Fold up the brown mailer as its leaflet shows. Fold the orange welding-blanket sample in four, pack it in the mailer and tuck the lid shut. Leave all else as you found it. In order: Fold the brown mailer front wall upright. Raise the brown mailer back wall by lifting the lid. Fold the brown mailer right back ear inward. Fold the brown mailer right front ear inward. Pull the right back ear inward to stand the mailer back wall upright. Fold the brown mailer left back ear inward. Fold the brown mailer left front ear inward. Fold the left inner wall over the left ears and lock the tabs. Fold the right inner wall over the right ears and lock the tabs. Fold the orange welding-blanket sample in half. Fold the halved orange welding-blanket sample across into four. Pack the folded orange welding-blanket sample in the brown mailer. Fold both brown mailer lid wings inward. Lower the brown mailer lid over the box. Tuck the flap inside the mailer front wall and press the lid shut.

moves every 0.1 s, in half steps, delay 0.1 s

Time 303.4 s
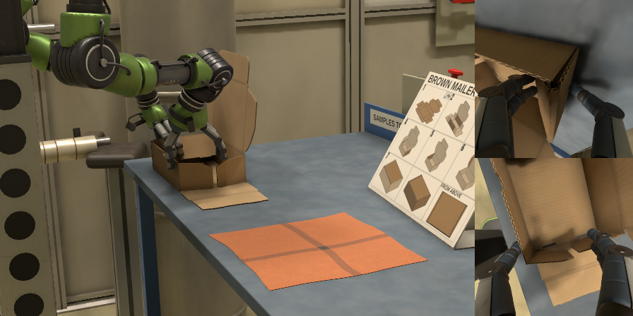C514 R472615703507593536597486519105t500441648i512560649m488567648e429546623 L454625753542587474471541587050t500533645i512463647m488467647e361539723

R504506500t500503500i500498499m500491501
R502506501499500506500t500504500i500498500m500491502
Rt500505500i500498500m500490502
Rt500506500i500498500
hold
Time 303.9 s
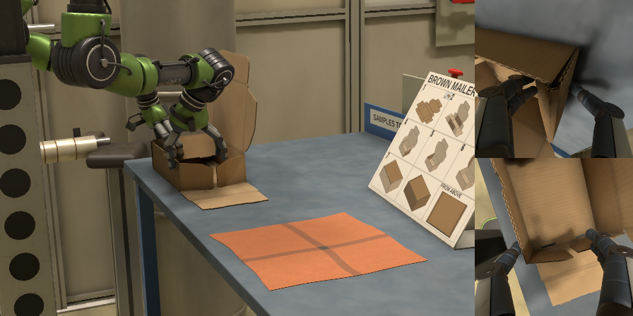C514 R472615703506593536597486519102t500442647i512557648m488565647e429546624 L454625753542587474471541587050t500532645i512463647m488467647e361539723

Rt500504500
Rt500502499i500501499m500491501
Rt500500499i500503499m500493501
Rt500499500i500504499m500494501
Rt500501500i500502499m500493501
Rt500501500
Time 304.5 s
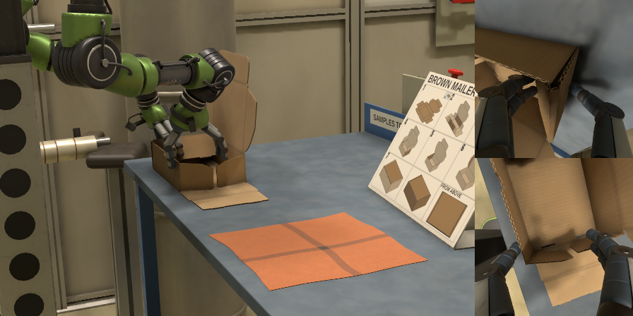C514 R472615703506593536597486519104t500441646i512558647m488565646e429546624 L454625753542587474471541587050t500532645i512463647m488467647e361539723

Rt500501500i500501500m500494501
Rt500499500
L501502498502498501500
L500502496505494503500t500501500m500501500
Rm500495502 L498502495509492505500t500497500i500503500m500503500
L499502493509492505500t500493498i500505499m500505499
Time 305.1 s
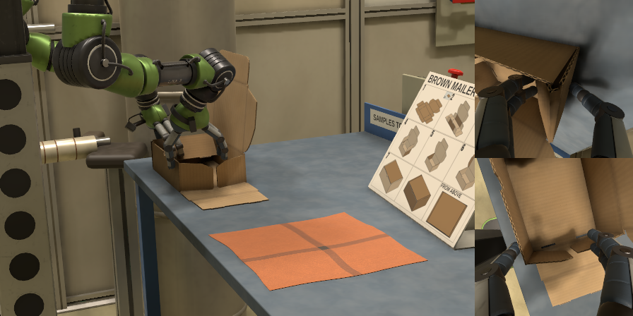C514 R472615703506593536597487519106t500440646i512559647m488565645e429546624 L454626753542587475469539587050t500533645i512463647m488467647e361539723

Ri500501500 L498504495510494503500t500488498i500508499m500508499
Rm500495501 L499504497511496501500t500487497i500509499m500509498
L500504500513498501500
L502502501512498502500t500488497i500509499m500510498
